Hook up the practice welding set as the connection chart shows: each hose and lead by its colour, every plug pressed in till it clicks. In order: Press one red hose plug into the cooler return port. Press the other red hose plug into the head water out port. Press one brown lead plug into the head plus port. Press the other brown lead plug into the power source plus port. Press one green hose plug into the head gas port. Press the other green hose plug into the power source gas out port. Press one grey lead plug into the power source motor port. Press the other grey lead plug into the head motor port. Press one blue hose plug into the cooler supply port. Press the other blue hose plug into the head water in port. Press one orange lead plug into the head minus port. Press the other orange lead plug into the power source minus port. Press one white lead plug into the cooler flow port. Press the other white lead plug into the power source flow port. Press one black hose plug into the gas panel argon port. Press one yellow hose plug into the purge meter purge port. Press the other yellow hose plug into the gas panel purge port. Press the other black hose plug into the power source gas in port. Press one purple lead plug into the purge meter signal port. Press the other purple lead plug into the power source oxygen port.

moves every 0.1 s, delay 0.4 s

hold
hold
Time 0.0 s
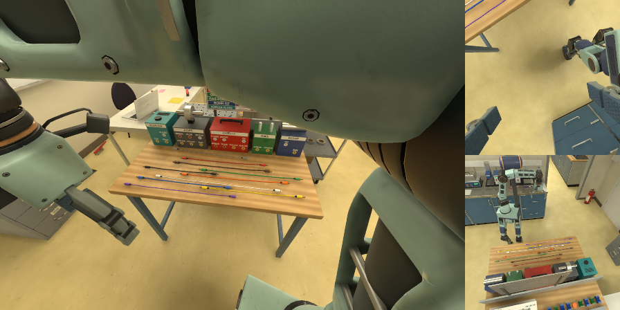C542 R443572283500600499593500463138e529507265 E523542

Re501501506
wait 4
B500501501
B501504502
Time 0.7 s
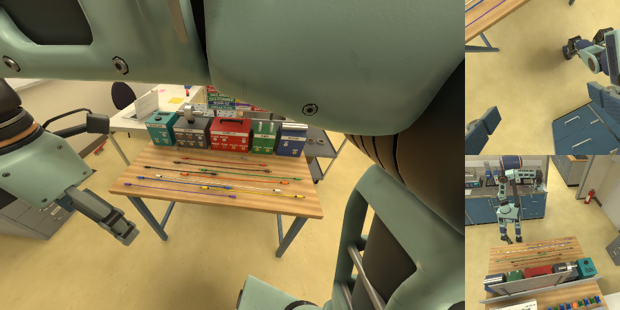C542 R443572283500600499593500463138e530508267 E523542

B503508503
B504512505
B505516507
B506519508
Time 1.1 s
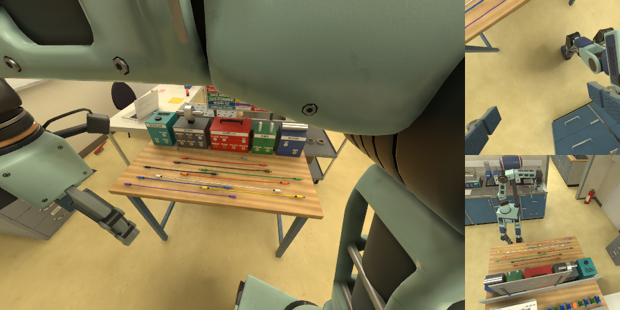C542 R443572283500600499593500463138e529508267 E523542

B507523509
B507525511
B508528512
B509530513
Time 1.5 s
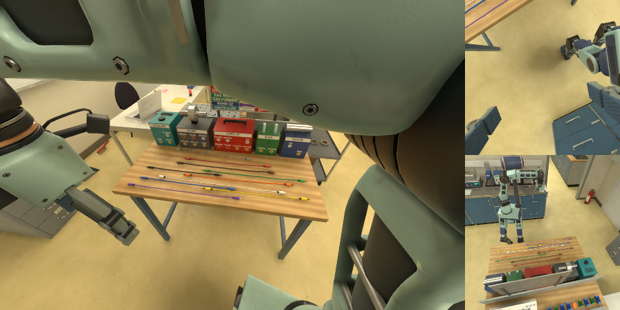C542 R443572283500600499593500463138e529508267 E523542

B510533514
B510535515
B511537515
B511538516
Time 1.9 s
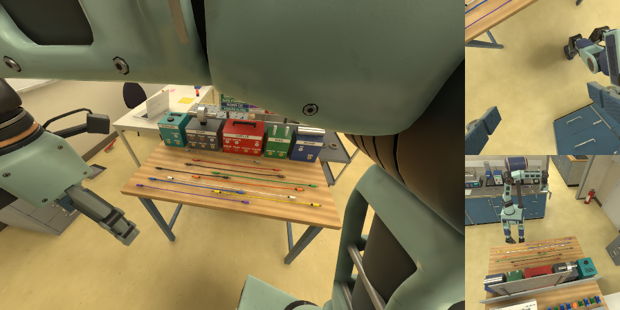C542 R443572283500600499593500463138e530508267 E523542

B511538517
B511539517
B512539516
B512539516
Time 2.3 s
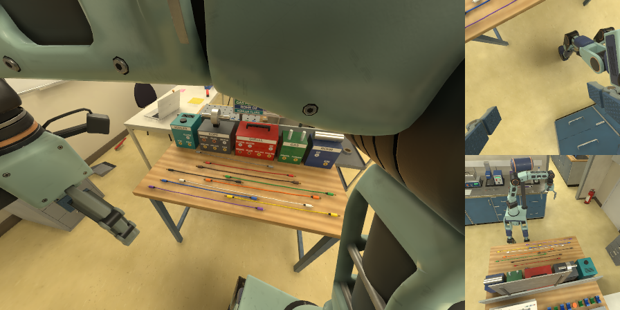C542 R443572283500600499593500463138e529508267 E523542

B512538517
B511537516
B510536515
B510534515
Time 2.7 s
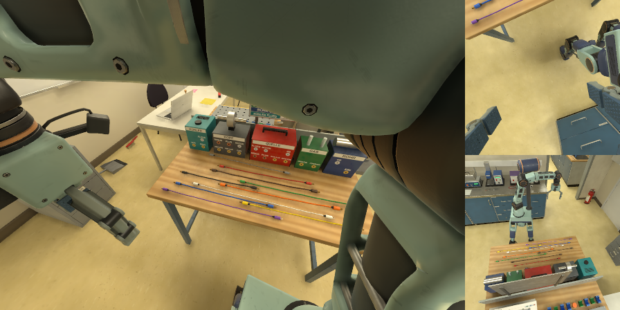C542 R443572283500600499593500463138e528508268 E523542

B510532514
B509530513
B508528512
B507525511
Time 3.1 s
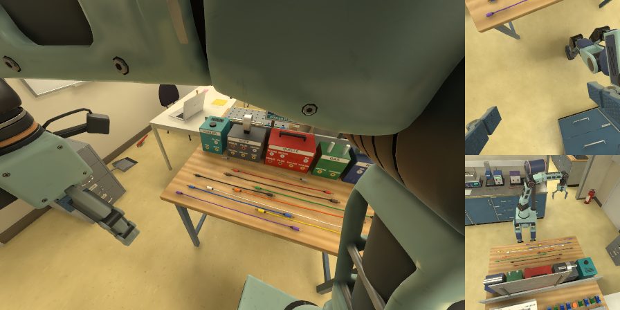C542 R443572283500600499593500463138e529508267 E523542

B506521509
B506518507
B505515506
B504511505
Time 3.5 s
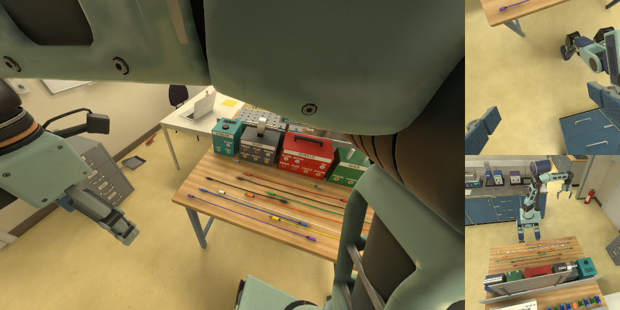C542 R443572283500600499593500463138e529508267 E523542

B502508504
hold
hold
hold
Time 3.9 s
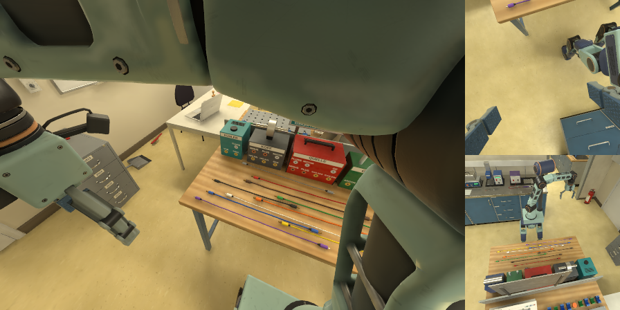C542 R443572283500600499593500463138e530508267 E523542

hold
hold
hold
R500503500e500504500
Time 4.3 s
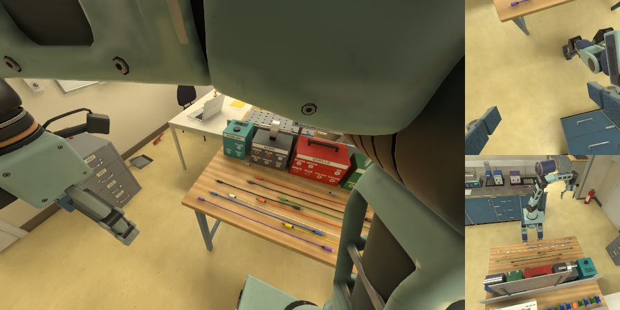C542 R443572283500600499593500463138e530508267 E523542

R500509500e500509500
R500516500e500516500
R500521500e500520500
R500525500e500522500
R500525500e500521500
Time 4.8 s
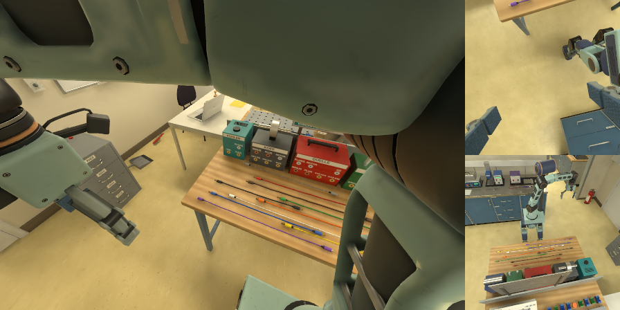C542 R443572283500600499593500463138e529508267 E523542

R500523500e500521500
R500520500e500520500
R500520500e500520500
R500521500e500520500
